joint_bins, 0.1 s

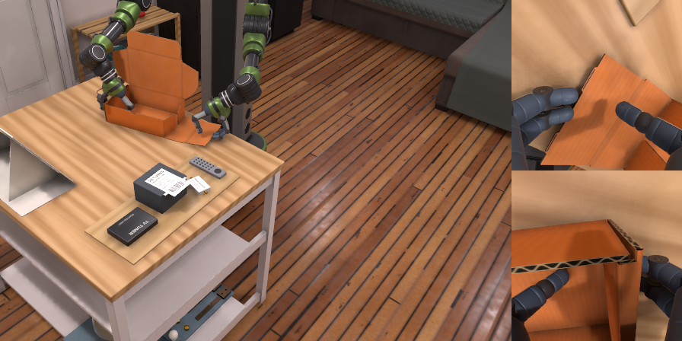R joints -6 35 44 39 -81 88, 634 -99 14, -6 -4 -100, 4 -100 3, 59, tips 0 -38 138, 12 38 139, -12 38 139. L joints 20 15 69 61 -74 87, 611 268 20, 25 -26 -93, 47 -81 35, 39, tips 0 28 130, 12 -27 130, -12 -31 133. Torso joints 668. Base. Camera 1905 957 1051, -73 -28 -63, -40 91 6

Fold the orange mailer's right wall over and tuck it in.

128 128 128 128 128 128 141 128 128 128 128 128 128 128 128 128 124 127 136 120 126 137 48 128 128 128 128 128 128 128 128 128 128 128 128 128
